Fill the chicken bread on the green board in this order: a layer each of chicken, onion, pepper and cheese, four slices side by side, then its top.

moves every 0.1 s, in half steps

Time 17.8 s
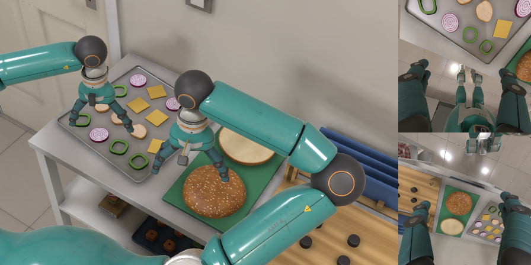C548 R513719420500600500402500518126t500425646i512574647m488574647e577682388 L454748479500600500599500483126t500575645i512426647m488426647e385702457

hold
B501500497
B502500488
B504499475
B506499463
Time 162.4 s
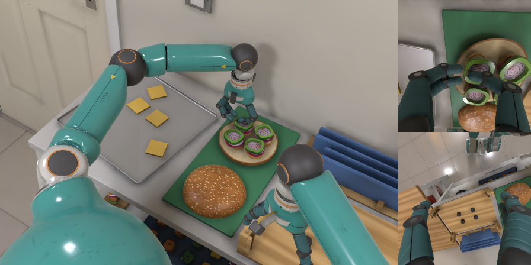C548 R555719377500600500437500578126t500425646i512574647m488574647e583682312 L545776512500600500584499446012t500516630i512487631m488487631e472716497

L500492500
L500488500
L500484500
L500482500
L500476500
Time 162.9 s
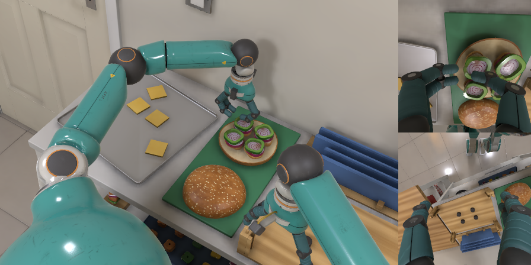C548 R555719377500600500437500578126t500425646i512574647m488574647e583682312 L545772512500600500584499446020t500519629i512482631m488482630e472714496

L500474500
L500482500
hold
hold
hold
L486502503t500507500i500492500m500492500
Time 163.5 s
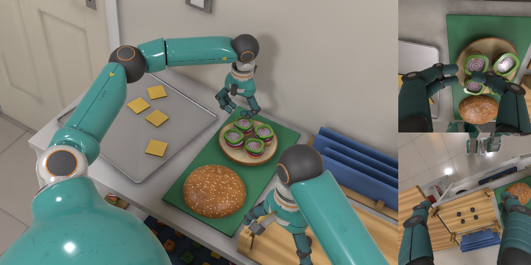C548 R555719377500600500437500578126t500425646i512574647m488574647e583682312 L545768512501600500584499446020t500520629i512482631m488482630e472713496

L469500507500502500500t500515502i500484503m500484503
L449500512t500515504m500484504
L433500513500504500500i500490503
L418500519500506500500
L406500521500506500500e409488513
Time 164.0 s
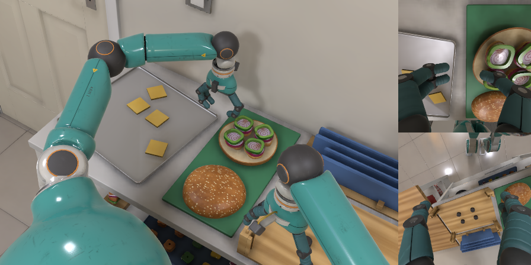C548 R555719377500600500437500578126t500425646i512574647m488574647e583682312 L532768515501600500582499443052t500535633i512467634m488466634e457712500

L403500522500504500500i500499500e407486507
L402500520500504500500e406490501
L402506520500504500500e411492496
L403512522498504502500
L408522521498504502500
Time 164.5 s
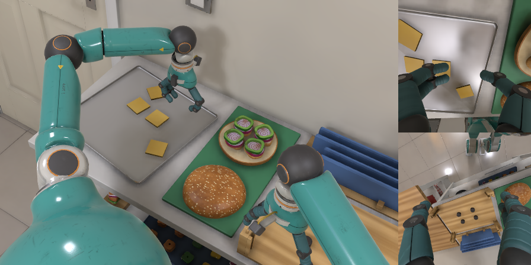C548 R555719377500600500437500578126t500425646i512574647m488574647e583682312 L505769520501600500580499440053t500536634i512465634m488465634e431709500

L420532518500506500500
L440538514500506500500
L459538509500504500500
L479530505500504500500
L492522502
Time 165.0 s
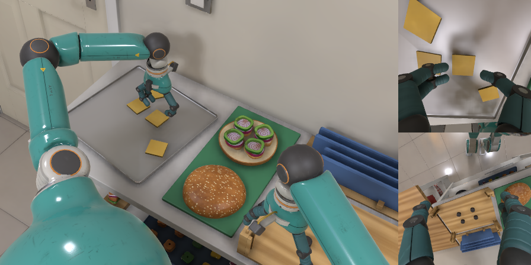C548 R555719377500600500437500578126t500425646i512574647m488574647e583682312 L488779523501600500577499436053t500536633i512465634m488465634e419710497

L498512500
hold
L500500500
hold
L500502500
L498512498
L493522497
